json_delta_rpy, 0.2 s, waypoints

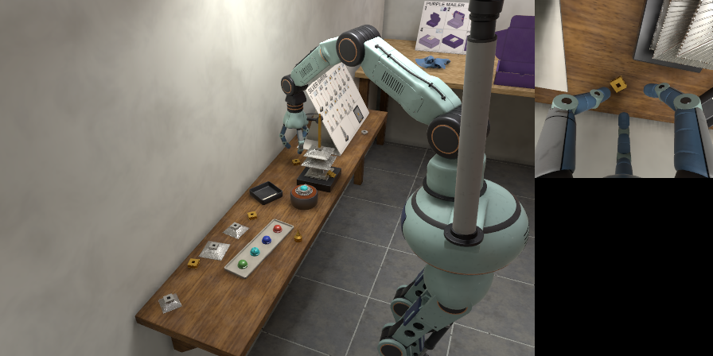R 562 -256 89, 0 0 -100, 31 95 0, 50, tips 0 -30 146, 35 20 147, -25 14 147. Base. Camera -73 1186 961, 40 -74 -54, -90 -44 -5

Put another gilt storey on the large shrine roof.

{"arm": {"position": {"x": 0.0, "y": -0.1, "z": -22.7}, "rotation": {"roll": -0.1, "pitch": -0.3, "yaw": 0.1}, "grip": 0.30, "thumb": {"thumb_x": 0.0, "thumb_y": 2.0, "thumb_z": 0.0}, "index": {"index_x": -7.5, "index_y": -4.3, "index_z": 0.0}, "middle": {"middle_x": 1.4, "middle_y": -0.9, "middle_z": -0.4}}}
